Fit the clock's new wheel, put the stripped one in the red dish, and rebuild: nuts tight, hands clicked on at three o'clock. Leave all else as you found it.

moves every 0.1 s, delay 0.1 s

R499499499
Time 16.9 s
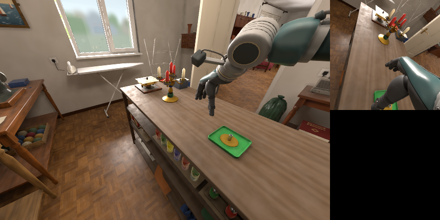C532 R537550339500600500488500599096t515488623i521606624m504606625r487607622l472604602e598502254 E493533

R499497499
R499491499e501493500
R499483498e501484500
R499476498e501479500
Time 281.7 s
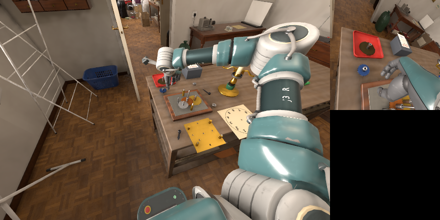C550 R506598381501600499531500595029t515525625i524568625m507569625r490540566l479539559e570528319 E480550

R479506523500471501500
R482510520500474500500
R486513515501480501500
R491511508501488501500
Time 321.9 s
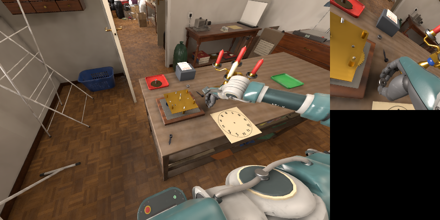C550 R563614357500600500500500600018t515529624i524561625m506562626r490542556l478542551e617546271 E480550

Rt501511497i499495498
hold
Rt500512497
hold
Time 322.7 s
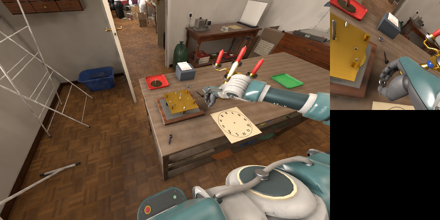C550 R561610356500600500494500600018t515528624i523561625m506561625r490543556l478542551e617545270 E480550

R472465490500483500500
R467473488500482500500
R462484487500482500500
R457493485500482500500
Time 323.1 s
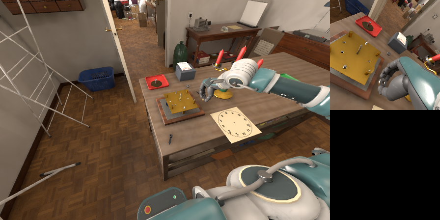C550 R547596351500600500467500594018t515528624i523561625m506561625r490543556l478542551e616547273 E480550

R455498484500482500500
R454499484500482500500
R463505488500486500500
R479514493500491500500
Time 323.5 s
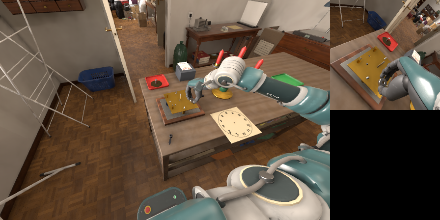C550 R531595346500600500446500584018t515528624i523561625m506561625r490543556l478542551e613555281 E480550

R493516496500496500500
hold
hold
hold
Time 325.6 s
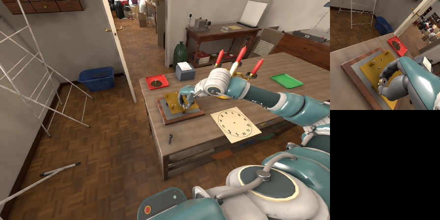C550 R525604345500600501439499579017t514529624i524560625m506562625r490543556l478542551e612559284 E480550

R499500498
R499496498
R499494499
R499491499
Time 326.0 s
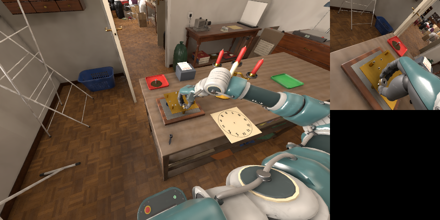C550 R525603345500600500439500580017t515529624i524560625m506562625r490543556l478542551e612559284 E480550

hold
hold
hold
R500502498
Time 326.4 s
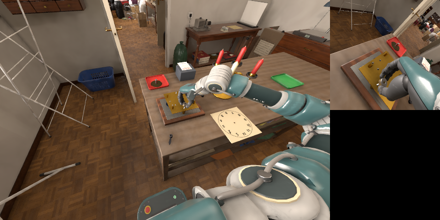C550 R525601345500600501439499579017t515529624i524560625m506562625r490543556l478542551e611559284 E480550

R500505497
hold
R499501498
R499501498t502512497i499497499m499492497
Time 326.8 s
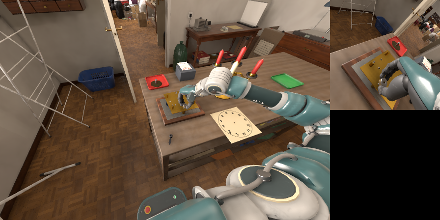C550 R525603344500600501439499579017t515529624i524560625m506562625r490543556l478542551e612559284 E480550

R499503498
R499503499
R499503499
R499504499
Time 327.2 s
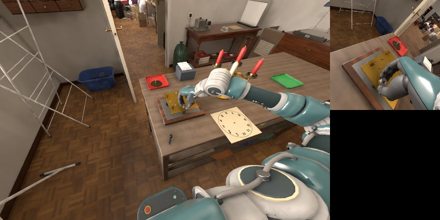C550 R525604344500600501439499579017t516528624i524560625m505561625r490543556l478542551e612559284 E480550

R499504499
hold
Rt499512496
hold
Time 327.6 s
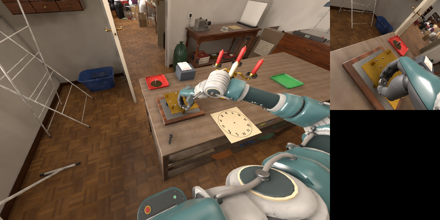C550 R525605344500600501439500579017t517528625i524560625m505560625r490543556l478542551e612559284 E480550

hold
R500500499
Rt498513497m500495499
hold
R499500499500502500500
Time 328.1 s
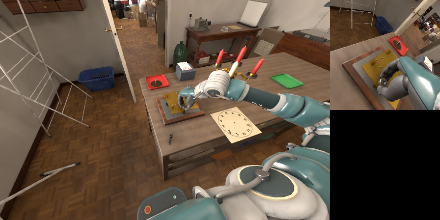C550 R525606344500600501439499579017t516528624i524560625m505560625r490543556l478542551e612559284 E480550

R499499499500513500500
R499499499500526500500e495504509
R499499499500535500500
R499499499500539500500t499511497i500499500m500494497
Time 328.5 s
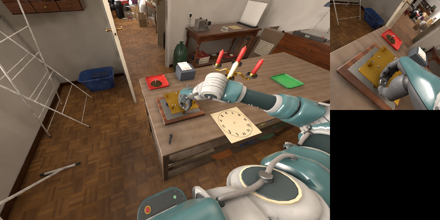C550 R525605344500600501468499595017t514528624i524560625m505561626r490543556l478542551e609562288 E480550

R500499499500545500500t500510497
R500499499500548500500t500511497
R499499499500540500500t501512497i500497499
R498498499500529500500m500493497e476513522
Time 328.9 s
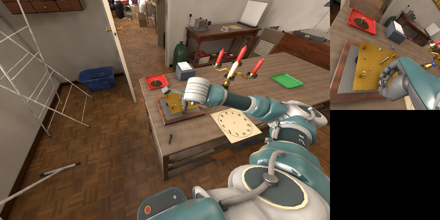C550 R525605344500600501524499597017t513528624i524560625m506561625r490543556l478542551e601571297 E480550

R499499499499524500500t503512497e481501518
R498499499499522500500e484484519
R497499498499522500500t504512497e488466520
R498499498499523500500e488457519
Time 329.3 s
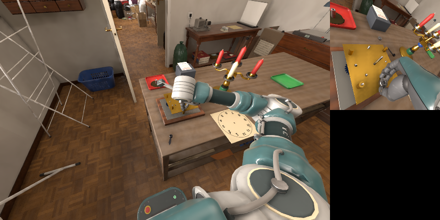C550 R525606344500600501556499583017t512529624i524560625m506561625r490543556l478542551e592572306 E480550

R498499499499524500500e487456517
R498499499499525501500e484460515
R498499499499526501500
R498499499499535501500
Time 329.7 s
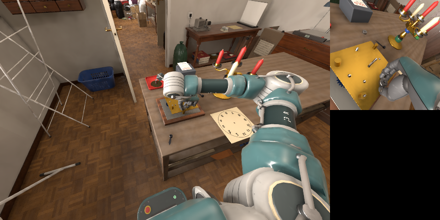C550 R525605344500600501582499558017t513529624i524560625m506562625r490543556l478542551e586555314 E480550

R498499499499546501500e472461514
R498500498499552500500e472457511
R498500499499554501500t505511497i498496499e476468507
R498500499500554501500
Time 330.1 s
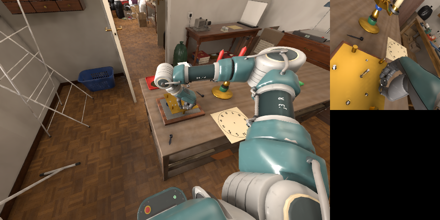C550 R526605344501600501600499496016t514530624i525561625m506562625r490543556l478542551e575540320 E480550

R498500499500554501500e494501503
R498500499499554502500
R498500499500554502500
R498500499500554502500t502510498m500491497
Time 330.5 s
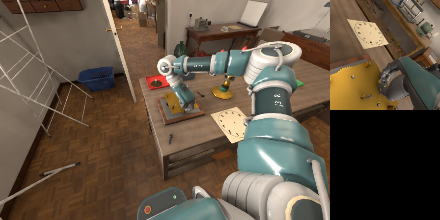C550 R526605344501600501561500421017t516530624i524562626m506562625r490543556l478542551e573539320 E480550

R497500499500554502500e518505492
R497500500500554502500
R498500500500554502500
R498499500500554502500
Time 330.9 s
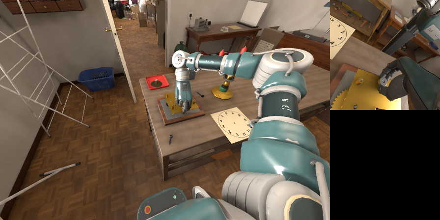C550 R526606344502600500488501401017t517530624i524562626m506561625r490543556l478542551e582541316 E480550

R498499500501554502500t499510497i499493498
R498499500501555502500e538506470
R498499500501555502500
R498498500501554502500
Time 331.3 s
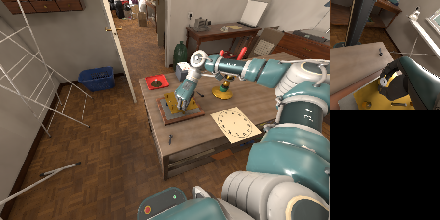C550 R525606344501600500428501431017t516529624i524561625m506561625r490543556l478542551e593543308 E480550

R498498500501551502500t500509498i499496499m500494498
R498498500501534502500t500504499i500499499m500498499
R498499500t501500500i500501500m500501500
Rt500499500i500502500m500501500
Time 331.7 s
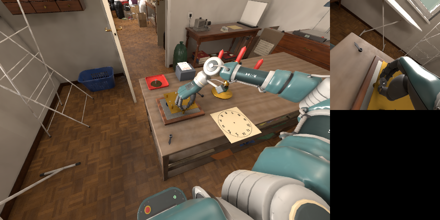C550 R525605344500600501402500482018t515528625i524561625m506561626r490543556l478542551e604546295 E480550

R499499499500500500500t500499500i500502500m500502500
Rt499499500i500502500m500503500
Rt499496499i500506500m500507500r500500501l500500501
Rt499494499i500507500m500508500r500500503l500499504
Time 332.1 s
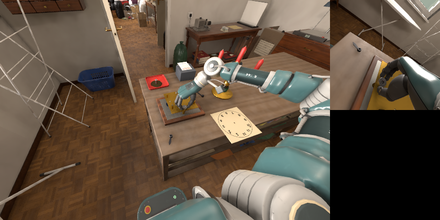C550 R525605344500600501402500482025t516525625i524565625m506565625r490543556l478542551e605547294 E480550

Rt499496500r500499503l500499503
Rt499500500r500498506l501498505
Rt500502500r500499504l500499503
R499499499r500500504l500500503
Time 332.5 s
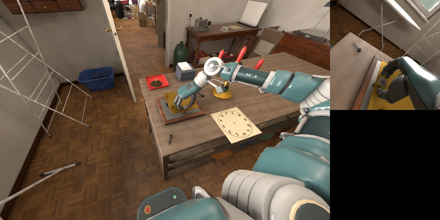C550 R525605344500600501402500482033t515522624i524570625m506571625r490541561l478540556e605547294 E480550

R499498499500498500500r500500502l500500502
R499498499500480500500r500500502e488492514
R500498499500459499500r500500502
R499497499500448499500r500500502l501500501
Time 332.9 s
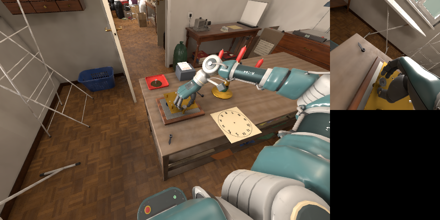C550 R525605344500600501407500464032t515523624i524570625m506571625r490541564l478540558e603545297 E480550

R498497499500445500500r500499501
R499497498500445500500r500499501
R500498498500445499500
R500498498500445499500e464493524
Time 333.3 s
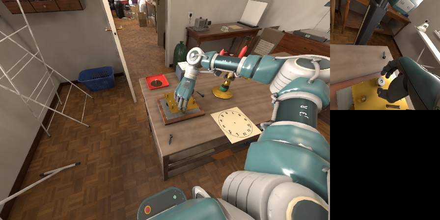C550 R525603344499600501460501408032t515523624i524570625m506571625r490540566l479540559e589542310 E480550

R499499499500445499500
R499499499500445499500
R499500498500445499500e475488511
R500500498501445499500e480481506
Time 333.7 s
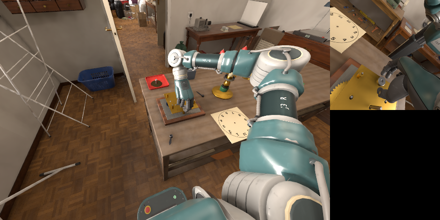C550 R525603344499600500538501408032t515523624i524570625m506571625r490540566l479540559e577539318 E480550

R500499498501445499500e484477502
R500499498500446499500e491481499
R499498499500446499500
R499499499500446500500
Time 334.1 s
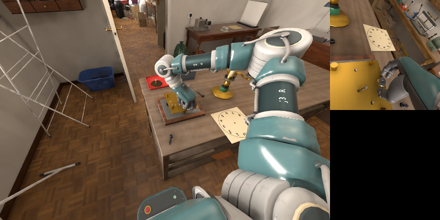C550 R526603344500600501593500463032t515523624i524570625m506571625r490540566l479540559e570531320 E480550

R499498499500446500500e515493491
R500499499500446500500
R499500498501446500500
R499500498501446500500
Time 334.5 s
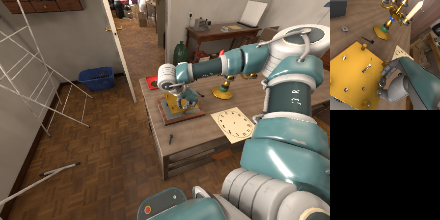C550 R525604344499600500587500549032t515523624i524570625m506571625r490540566l479540559e579529314 E480550

R499500499501445499500
R499500499500445499500e550527467
R499501498500446500500
R500501499501447500500
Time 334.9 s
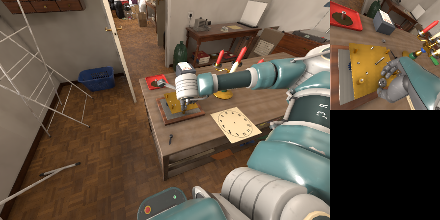C550 R525604344500600500534500594032t515523624i524570625m506571625r490540566l479540559e593534306 E480550

R500501499501449500500
R500500500501465500500
R500499500501485501500
hold
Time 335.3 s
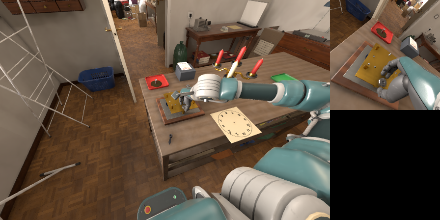C550 R525604344501600501475499597032t515523624i524570625m506571625r490540566l479540559e608545290 E480550

hold
hold
R500500499
hold
R500501499
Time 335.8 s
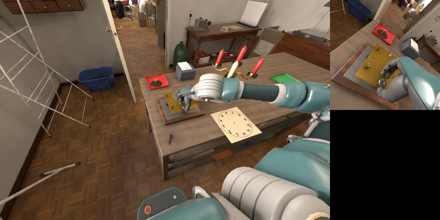C550 R525604344500600501474499597032t515523624i524570625m506571625r490540566l479540559e609546289 E480550

hold
hold
hold
R499500499500483500500t500504500i500496500m501495500
R499501498500465499500i500495500
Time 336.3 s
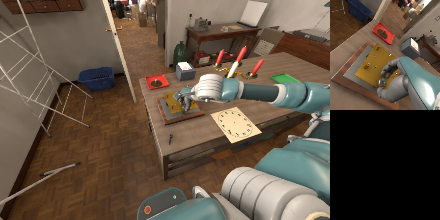C550 R525604344500600501474499597032t515523624i524570625m506571625r490540566l479540559e609546289 E480550

R500500499501466500500t500504500i500495500m500495500
R499499500501483501500t500503500i500495500m500494500
Rt500503500i500495500m500495500
R499499499500499500500t500499500i500495500m500494500
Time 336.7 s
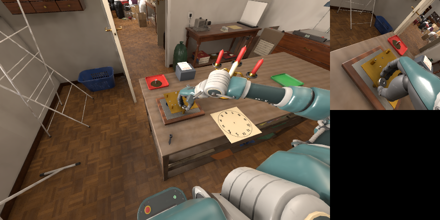C550 R525605344500600501440499580022t515527624i524564625m506565626r490540566l479540559e612549284 E480550

Ri499495500m500494500
Ri499495500m500499499
Rt500503500i500499500m500498499
Rt500508499i500498499m500496498r500500499
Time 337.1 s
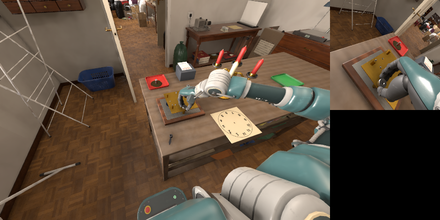C550 R525605344500600501439499579020t515525624i524559626m507561626r490540566l479540559e612549284 E480550

R500500497t500512497i499496498m499493497r500500497l500500497
R500499497500508500500t500509498m499494498
R500499498500521500500r500500497
R500499498500531500500i499495498m500492497r500500497l501501498
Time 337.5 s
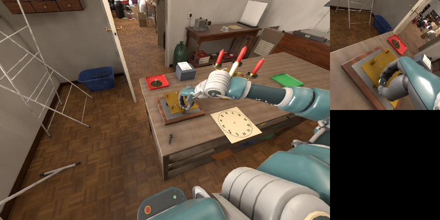C550 R525605344500600501446499584018t515528624i524560626m506562626r490540563l479540557e612549283 E480550

R500499498500537500500t501509498i499494498r500500497l501501498
R500499498499543500500t501510497m500491496r500500497l500501498
R500499498499548500500r500500497l500500498
R499499498500552499500l500500498
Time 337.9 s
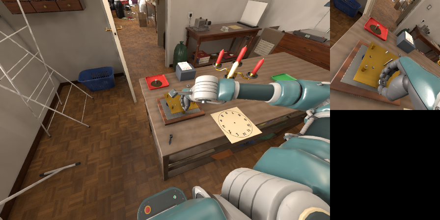C550 R526605344499600500499500600017t515529624i524560625m507562626r490540560l479541554e607545292 E480550

R499499497500553499500r500501498l500501498
R499499497500554499500e453481539
R499498497499554500500
R499498497499554500500r499501499l500500499e461489525
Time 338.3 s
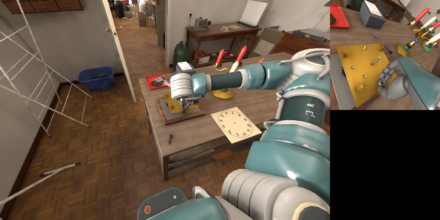C550 R526605344499600501569500572017t515528624i524560625m507561626r490541558l478542552e590538309 E480550

R499499497499553500500e463486519
R499498498499554499500e469486514
R498499498499554500500t501510498r500501499e474488510
R498499498500554500500e482493507
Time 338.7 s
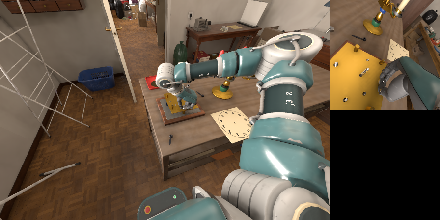C550 R526605344500600501600500493017t515528624i524560625m507561626r490542557l478542551e573531318 E480550

R498499498500553500500
R498499498500553500500
R498499499500553501500e505508500
R498499499500553501500
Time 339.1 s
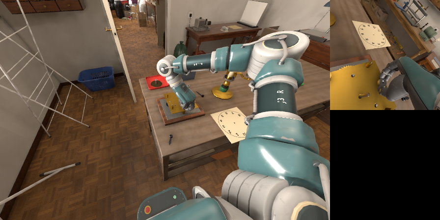C550 R526605343501600501573500432017t515528624i524560625m507561626r490542556l478542551e570532320 E480550

R499499499500553501500
R499499499500554501500
R499499499500554501500
R499498500500553501500
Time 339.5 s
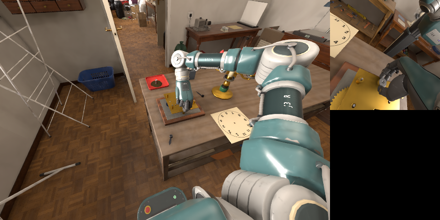C550 R526605343500600500494500400017t515528624i524560625m507561626r490542556l478542551e580537316 E480550

R499498500501553501500
R499498500501553500500
R499498499500553500500
R499498499500553501500
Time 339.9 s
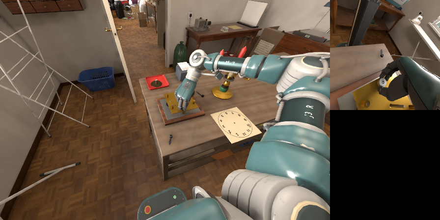C550 R525605344501600500433501426017t515528624i524560625m507561626r490542556l478542551e591539309 E480550

R500498499501552501500
R500497499501540501500t500505499i499497499m500496499
R499498499501520500500t501500500i500501500m500499500
Rt501499500m500501500
